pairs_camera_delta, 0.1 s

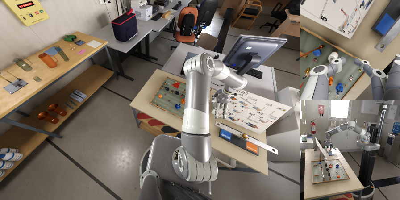R 555 42 875, 1 56 83, 0 83 -56, 22, tips 0 -23 176, 30 125 157, 0 21 178, -30 123 159. Base. Camera 924, 0 -53 -85

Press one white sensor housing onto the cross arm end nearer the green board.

position x=-35 y=-35 z=+24 rotation rx=+0.1 ry=-3.7 rz=-5.9 grip=+1 thumb thumb_x=+0 thumb_y=+0 thumb_z=+0 index index_x=+0 index_y=+0 index_z=+0 middle middle_x=+0 middle_y=+0 middle_z=+0 ring ring_x=+0 ring_y=+3 ring_z=-2 | base forward=+0 left=+0 turn_left=+0.0
